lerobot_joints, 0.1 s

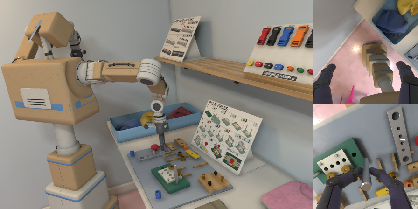R joints 66 101 -105 119 -53 -14 82, 146 -525 892, 0 -1 -100, 94 35 0, 10, tips 0 -13 145, 0 14 146. L joints 140 11 -113 87 -84 49 -112, 377 159 1252, 0 0 -100, 0 -100 0, 126, tips 0 75 146, 0 -74 147. Torso joints 600. Base. Camera -887 -1043 1497, 85 43 -30, 42 -90 -10
{"right_j1.pos": 65.8, "right_j2.pos": 101.1, "right_j3.pos": -104.5, "right_j4.pos": 118.8, "right_j5.pos": -53.0, "right_j6.pos": -13.8, "right_j7.pos": 82.2, "right_grip.pos": 8, "right_thumb_x.pos": 0.0, "right_thumb_y.pos": -12.9, "right_thumb_z.pos": 145.5, "right_index_x.pos": 0.0, "right_index_y.pos": 13.6, "right_index_z.pos": 146.1, "left_j1.pos": 139.6, "left_j2.pos": 11.3, "left_j3.pos": -112.6, "left_j4.pos": 86.5, "left_j5.pos": -84.0, "left_j6.pos": 48.6, "left_j7.pos": -112.1, "left_grip.pos": 100, "left_thumb_x.pos": 0.0, "left_thumb_y.pos": 74.5, "left_thumb_z.pos": 146.0, "left_index_x.pos": 0.0, "left_index_y.pos": -74.0, "left_index_z.pos": 146.6, "t1.pos": 600.2, "forward.pos": 0.0, "left.pos": 0.0, "turn_left.pos": 0.0}

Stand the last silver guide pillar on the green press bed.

{"right_j1.pos": 65.0, "right_j2.pos": 106.4, "right_j3.pos": -109.7, "right_j4.pos": 120.4, "right_j5.pos": -47.1, "right_j6.pos": -14.2, "right_j7.pos": 76.2, "right_grip.pos": 0, "right_thumb_x.pos": 0.0, "right_thumb_y.pos": 1.7, "right_thumb_z.pos": 139.0, "right_index_x.pos": 0.0, "right_index_y.pos": -9.3, "right_index_z.pos": 135.2, "left_j1.pos": 139.5, "left_j2.pos": 11.3, "left_j3.pos": -112.6, "left_j4.pos": 86.5, "left_j5.pos": -83.9, "left_j6.pos": 48.4, "left_j7.pos": -112.0, "left_grip.pos": 100, "left_thumb_x.pos": 0.0, "left_thumb_y.pos": 74.6, "left_thumb_z.pos": 146.0, "left_index_x.pos": 0.0, "left_index_y.pos": -74.0, "left_index_z.pos": 146.6, "t1.pos": 601.3, "forward.pos": 0.0, "left.pos": 0.0, "turn_left.pos": 0.0}
